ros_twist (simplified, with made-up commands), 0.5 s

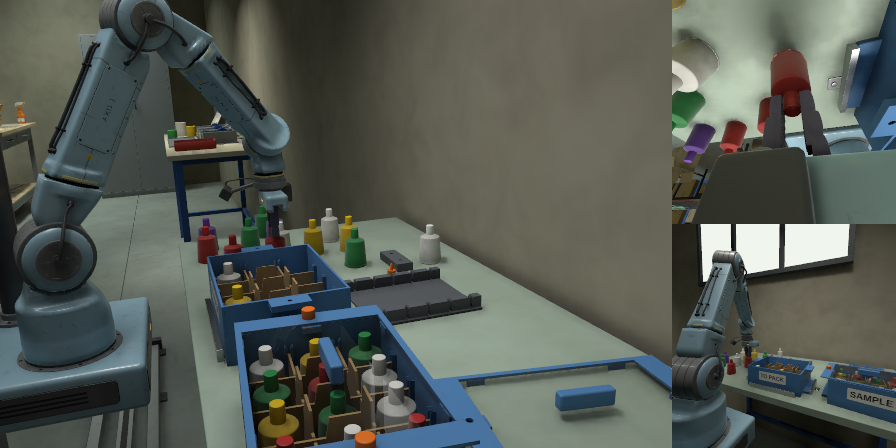R 454 154 98, 1 0 -100, 0 -100 0, 15. Base. Camera 253 -997 401, 27 93 -25, 95 -29 -4

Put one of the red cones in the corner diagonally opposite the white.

twist: {linear: {x: 0.003, y: -0.141, z: 0.161}, angular: {x: 0.00, y: 0.00, z: 0.00}}
gripper: {position: 0.000}
cmd_vel: {linear: {x: 0.000, y: 0.000}, angular: {z: 0.000}}
